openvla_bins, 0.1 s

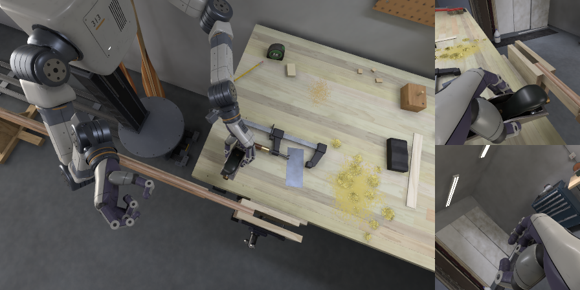R -136 122 454, 94 34 -7, -33 79 -51, 14, tips 17 26 106, 17 67 107, 6 43 74, -10 40 66, -22 39 60. L 61 46 790, -21 76 62, -88 -42 21, 44, tips 14 -17 124, 23 -76 125, 6 -76 125, -10 -42 57, -22 -42 51. Base. Camera 862, 1 -30 -95

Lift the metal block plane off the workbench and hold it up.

132 127 129 125 125 127 38 128 128 128 128 128 128 128 128 128 128 128 128 128 128 128 137 120 122 121 140 133 77 128 128 128 128 128 128 128 128 128 128 128 128 128 128 128 128 128 128
